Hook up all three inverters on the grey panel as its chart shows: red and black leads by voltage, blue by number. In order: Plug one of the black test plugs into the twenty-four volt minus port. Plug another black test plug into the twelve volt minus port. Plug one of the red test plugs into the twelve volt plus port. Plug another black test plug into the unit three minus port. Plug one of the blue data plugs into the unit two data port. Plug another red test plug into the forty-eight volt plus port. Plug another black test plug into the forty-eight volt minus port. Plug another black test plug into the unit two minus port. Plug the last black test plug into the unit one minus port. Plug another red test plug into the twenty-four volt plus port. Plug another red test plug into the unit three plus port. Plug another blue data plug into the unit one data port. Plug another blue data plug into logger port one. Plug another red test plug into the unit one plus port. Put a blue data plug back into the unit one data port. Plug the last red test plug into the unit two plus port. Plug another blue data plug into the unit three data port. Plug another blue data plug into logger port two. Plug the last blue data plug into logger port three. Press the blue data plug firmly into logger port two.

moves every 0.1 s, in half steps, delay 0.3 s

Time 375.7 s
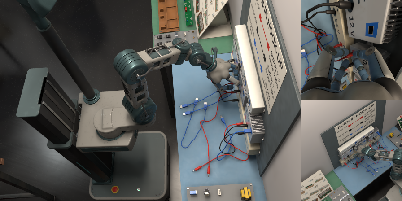C560 R543794431567574496547453425029t500476657i521500656m500524657r476500657e443713404

R491508498499498477500i503500501m500496499e523502502
R490508499499498477500i494500498e533506503
R490508499499496477500i490500497e529510516
R492506500499496477500e523516529
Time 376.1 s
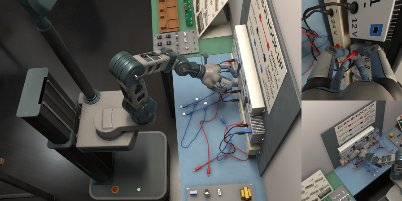C560 R541796431581559498539444427031t500476657i533500660m500526658r476500657e443713403

R490508502500496473500i494500499r500500501
R489514498498496463500e522554588
R484516499498496455500
R486514503498496463500
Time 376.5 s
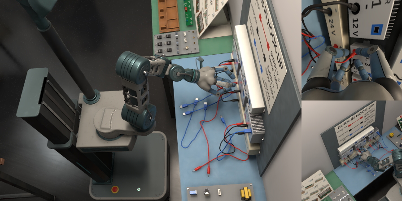C560 R539797431591542500530437428028t500476657i526500658m500524658r477500657e450716409

R495506506499496480500t500501500i498500500m500498500r502500500
Rt500505500i494500500m500494500r506500500
R504500496e492506471
R504500498t500505500i494500500m500494500r506500500e491500462
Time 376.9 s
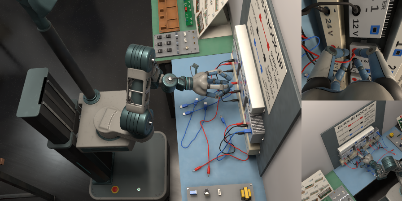C560 R536799432598519503515431430028t500476657i524500658m500523658r477500658e452730428

R503496497t500505500i494500500m500494500r506500500e495498476
Rt500505500i494500500m500494500r506500500e497500489
R501500501t500505500i494500500m500494500r506500500
R503498497t500505500i494500500m500494500r506500500e498500487
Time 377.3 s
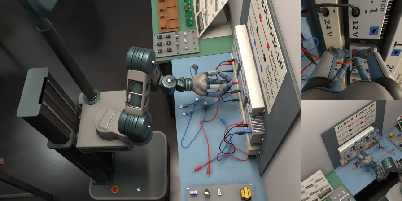C560 R537798431598517503514431429016t500482658i517500658m500517658r483500658e451731423

Rt500505500i494500500m500494500r506500500e498498487
Rt500506500i493500499r507500499
R503498500t500507500i498500499m500499499r502500499e498500490
R508498500t500508496i486500493m500486493r514500493e501500487
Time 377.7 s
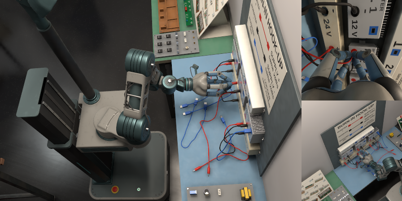C560 R537798431598517503514430430005t500487658i512500658m500512659r489500659e451731421

R515500498t500520487i468500479m500468479r532500479e506500487
R521502498t500530477i455500463m500454463r546500462e509504487
R524502497t500532475i453500458m500452458r548500457e514504494
R525502499e515504498
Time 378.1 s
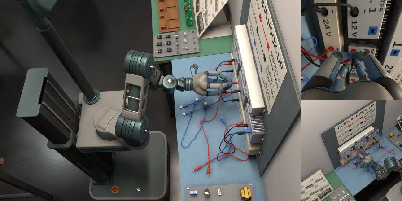C560 R537798431598517503514430430001t500490659i510500659m500511659r490500659e450731419

R521502500
R521502500
hold
hold
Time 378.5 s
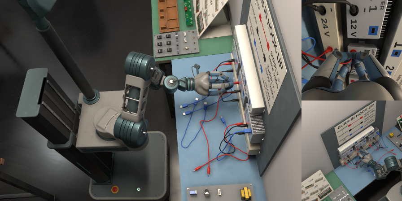C560 R539798431598517503514430430000t500491658i509500658m500509659r491500659e451732418

R513502501
R507502501t500531477i454500459m500454459r547500458
R504502501t500522484i465500472m500465472r535500471
R501502501t500502494i491500490m500491490r509500490
R499500501t500488499i511500498m500511498r489500498
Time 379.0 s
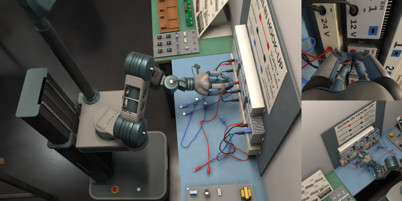C560 R539798431598517503514430430000t500491658i509500658m500509659r491500659e451731418

R494498500500500503500t500495500i505500499m500505499r495500499
R483488498499500516500t500483503i517500501m500517501r483500501
R477482498498500528500t500489502i513500502m500512502r483500501e468436417
R473482500497498524500t500492501i510500501m500509501r488500501
